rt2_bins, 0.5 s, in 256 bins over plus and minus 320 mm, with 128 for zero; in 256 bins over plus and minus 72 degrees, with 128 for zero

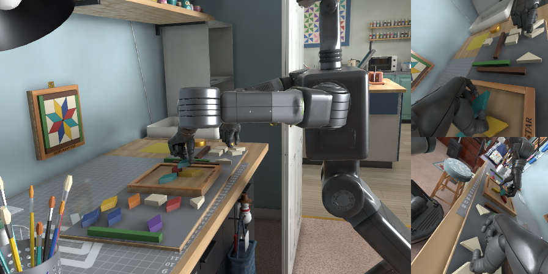R 376 -283 914, 0 0 -100, 17 99 0, 25, tips 16 19 107, 16 75 108, 6 44 74, -10 40 66, -22 39 59. L 477 23 934, -3 -3 -100, -70 71 0, 18, tips 17 -24 107, 18 -69 108, 6 -45 63, -10 -42 56, -22 -41 51. Base. Camera 56 1191 1302, 28 -93 -22, -96 -28 -4

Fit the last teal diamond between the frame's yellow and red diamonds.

0 128 129 128 128 128 128 189 128 128 128 128 128 128 128 128 128 128 128 128 128 128 128 128 129 128 128 128 128 247 128 128 128 128 128 128 128 128 128 128 128 128 128 128 128 128 128 128
